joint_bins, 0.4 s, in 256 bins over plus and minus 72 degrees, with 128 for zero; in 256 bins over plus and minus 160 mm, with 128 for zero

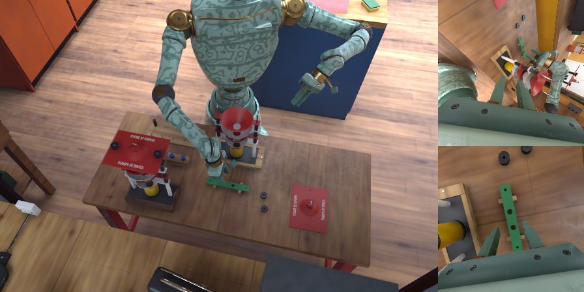R joints 75 26 -79 61 -122 80 -57, 615 -159 76, 10 26 -96, 92 -40 -1, 48. L joints 65 66 -53 126 114 -71 -87, 445 172 281, 25 -64 -73, 26 -68 69, 24. Torso joints 305. Base. Camera 1338 -275 1365, -56 8 -82, 18 98 -3

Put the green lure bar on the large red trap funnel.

128 128 128 127 127 127 129 112 128 128 128 128 128 128 128 56 128 128 128 128
